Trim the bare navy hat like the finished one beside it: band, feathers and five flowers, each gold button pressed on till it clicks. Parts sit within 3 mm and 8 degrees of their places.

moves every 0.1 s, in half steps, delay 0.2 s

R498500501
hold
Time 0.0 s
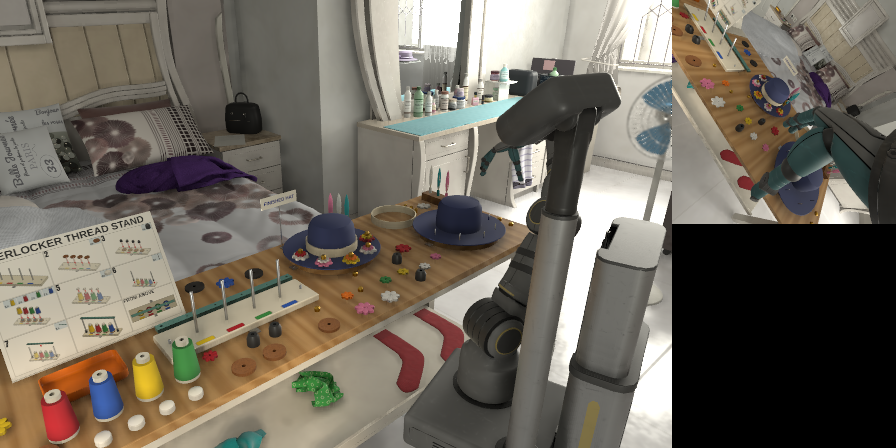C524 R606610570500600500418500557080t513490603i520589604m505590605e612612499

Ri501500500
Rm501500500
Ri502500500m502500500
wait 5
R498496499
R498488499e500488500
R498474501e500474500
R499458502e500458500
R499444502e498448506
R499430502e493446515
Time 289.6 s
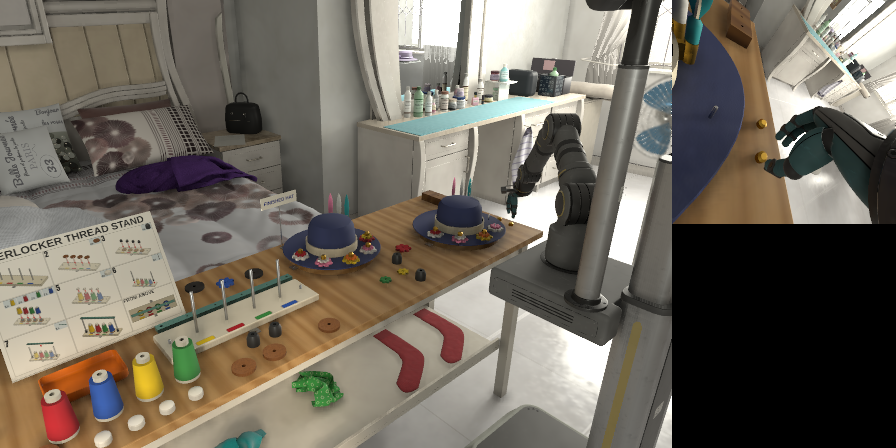C524 R658686684500600500510500600029t513518605i520560605m505560606e653587599

R500528500
R500542500
R500548500
R500542500
R500534500
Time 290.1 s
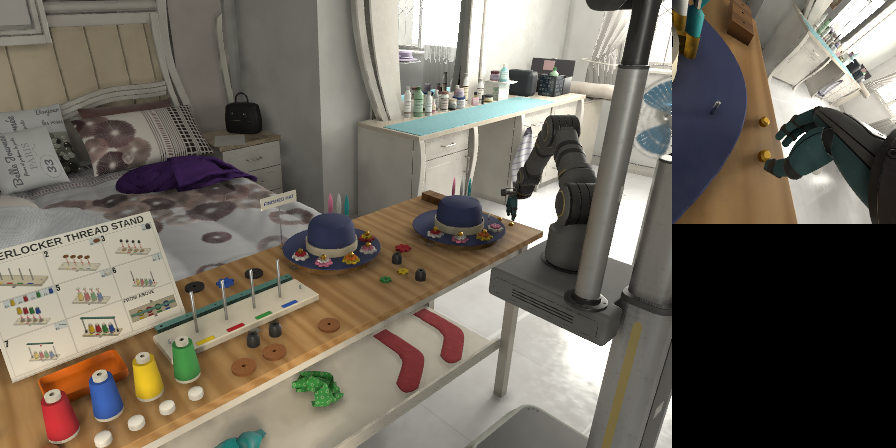C524 R658690684500600499510501600029t513518605i520560605m505560606e653590601

R500522500
hold
hold
hold
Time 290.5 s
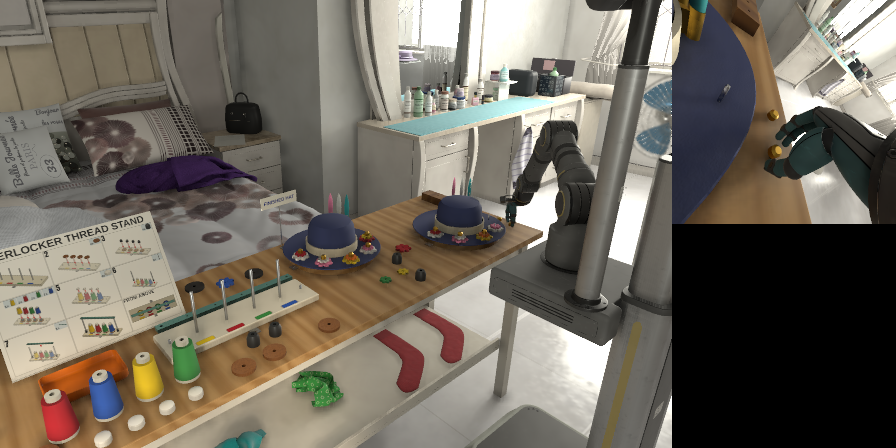C524 R658695685500600500510500600029t513518605i520560605m505560605e653593602

Rt500504500i500499501m500497500
Rt500506500i500496501m500495500
Rt500506500m500495500
Rt500506500i500493500m500495500
Rt500505500i500492499m500495500
Rt500505500i500492499m500495500
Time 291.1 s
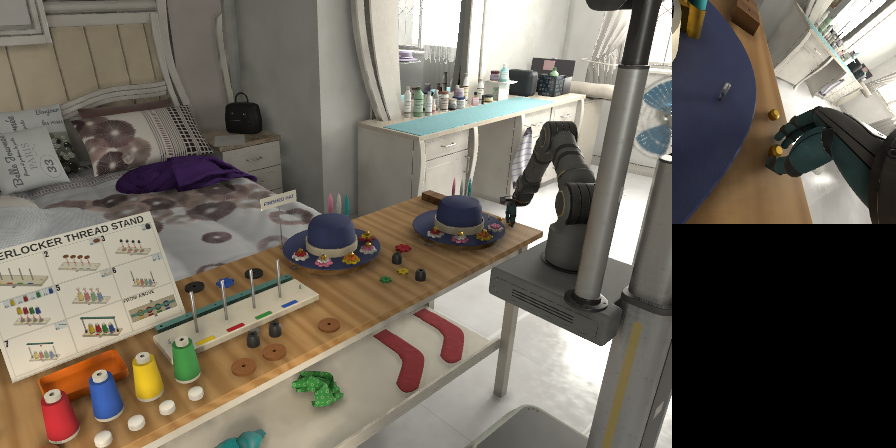C524 R658695685500600500510500600020t513524605i520558606m505556605e653593602

Rt500505500i500493500m500494500
Rt500501500i500498500m500496500
Rt500506498i499498499m500498499
Rt501512496i499496498m500496497
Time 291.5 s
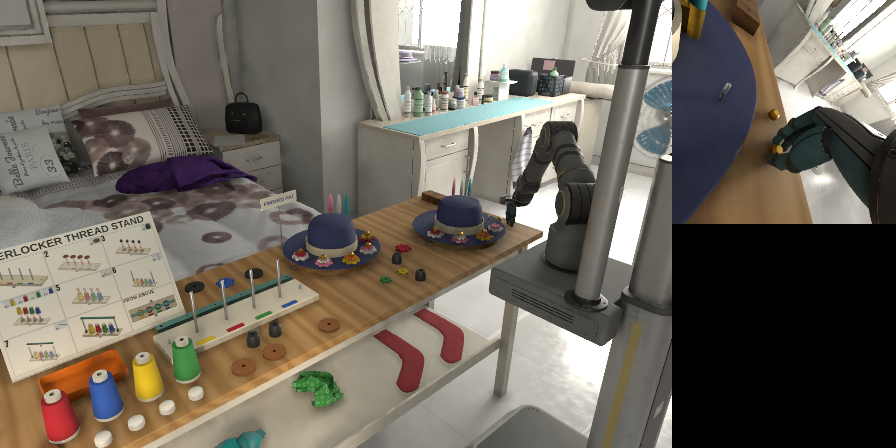C524 R658695685500600500510500600011t513527605i521551606m505551606e654593602

Rt501516494i499494497m500495496
Rm500494497
Rt501514495i498493497m500493497
hold
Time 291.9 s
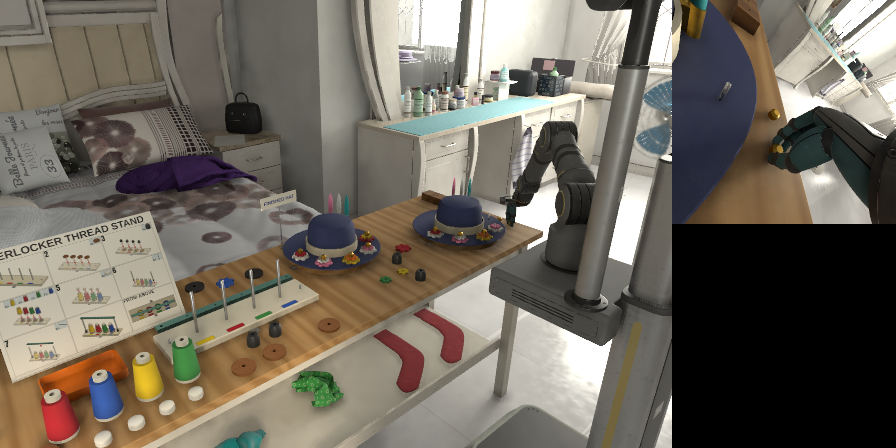C524 R658695684500600500510500600009t513529604i520551605m505551605e653593602

hold
R498482499
R495462496
R487434488
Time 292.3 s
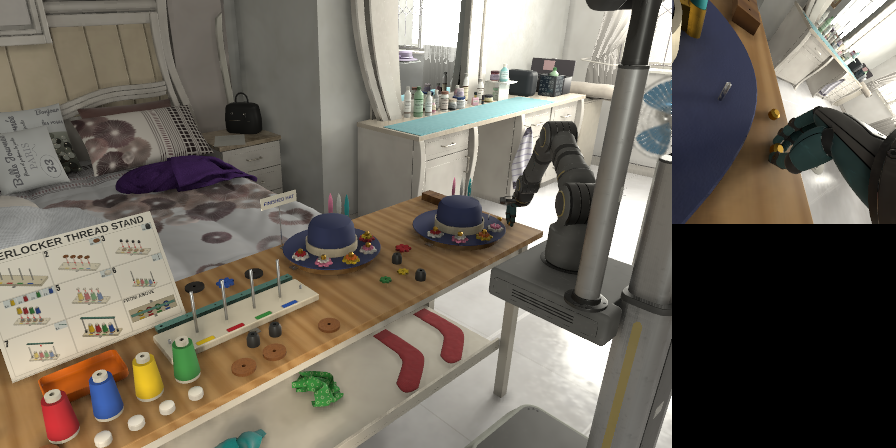C524 R658695684500600500510500600009t513529604i520551605m506551605e653593602

R475418472
R454418451
R437426431
R422436418500500500500
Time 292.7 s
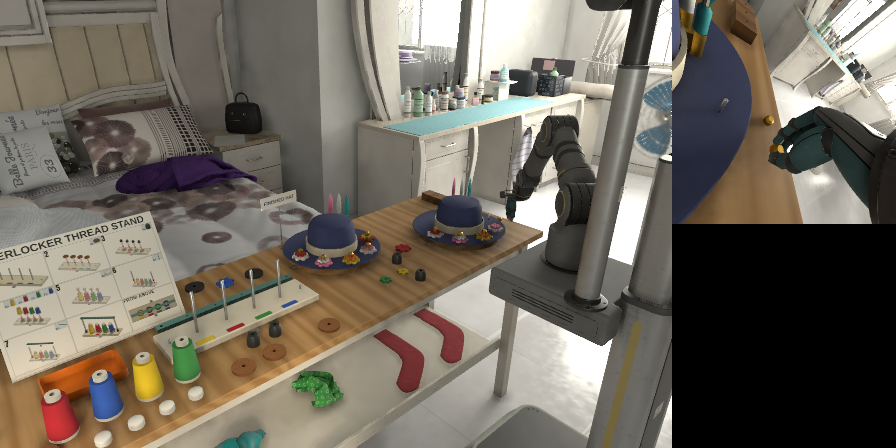C524 R656686682500600500510500600009t513529604i520551605m506551605e651584597

R419444413
R421456414
R429468422
R444490437
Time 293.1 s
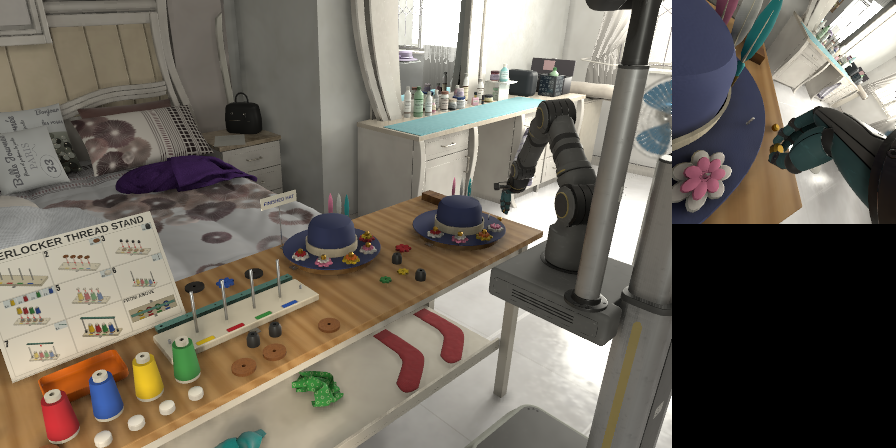C524 R645676670500600500510500600009t513529604i520551605m506551605e640573587

R461506457
R478512475
hold
hold
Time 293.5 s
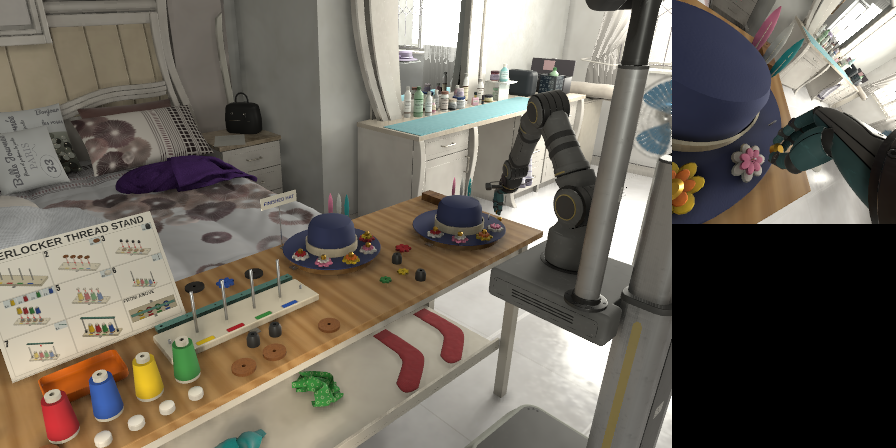C524 R636674660500600500510500600009t513529604i520551605m506551605e633569581

R498502499
hold
hold
R499512502
R501524502
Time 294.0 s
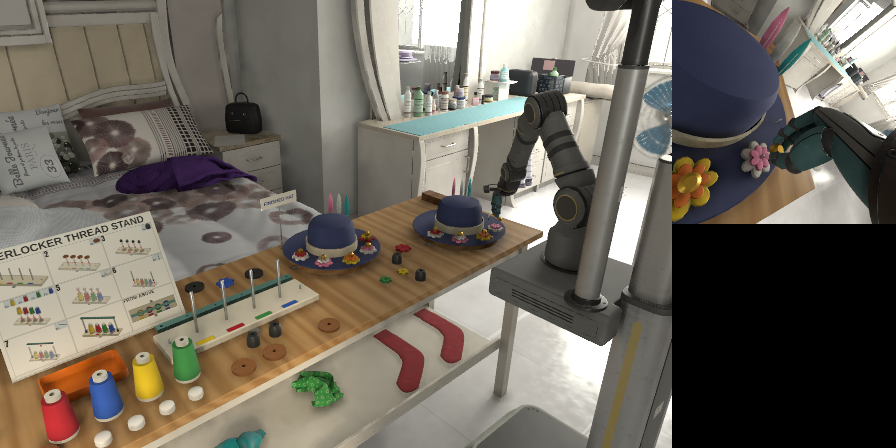C524 R635675659500600500510500600009t513529604i520551605m506551605e633569581

R501532502
R502532501
hold
hold
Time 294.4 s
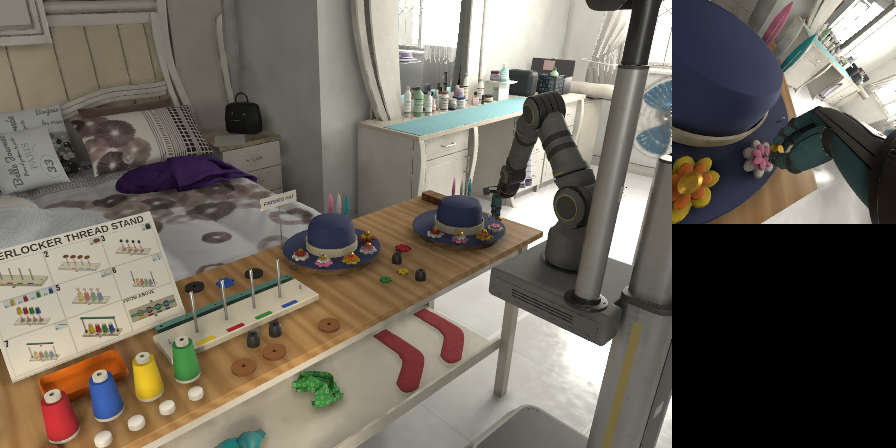C524 R635678660500600500510500600009t513529604i520551605m506551605e632572584

hold
hold
R499500502
hold
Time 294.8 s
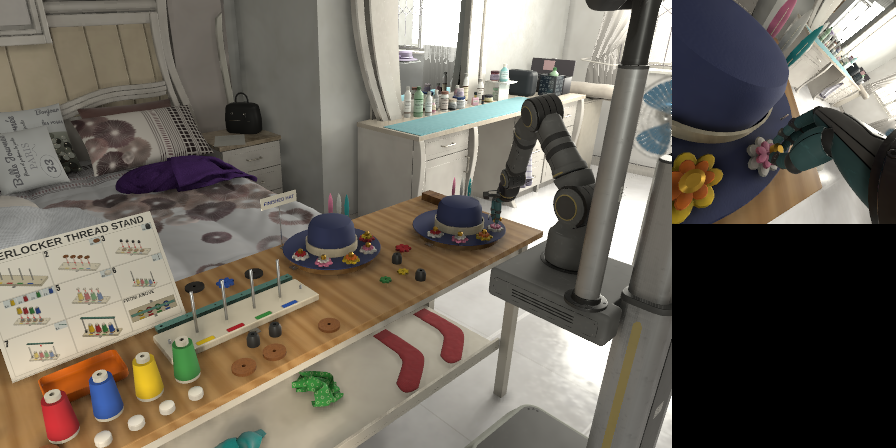C524 R635680660500600500510500600009t513529604i520551605m506551605e632572584

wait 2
R502502501
R502504501
R502506501
R500508500
R500508500
R500510500
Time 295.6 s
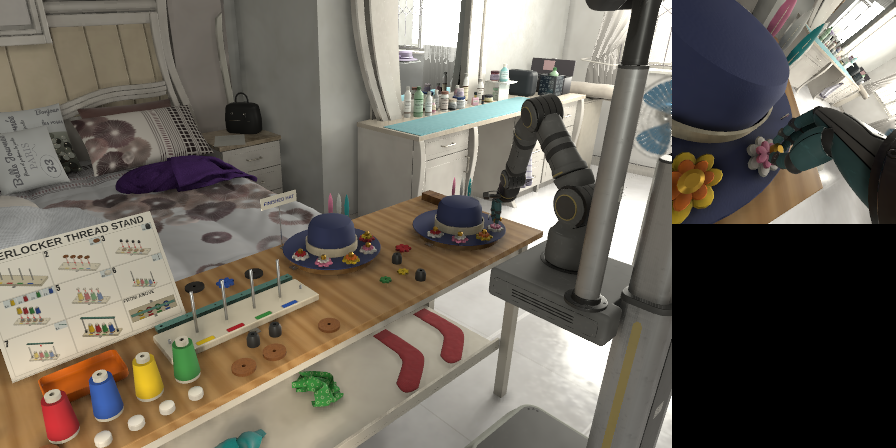C524 R636681660500600500510500600009t513529604i520551605m506551605e632573585

R499510502
R499510502
R500508500
hold
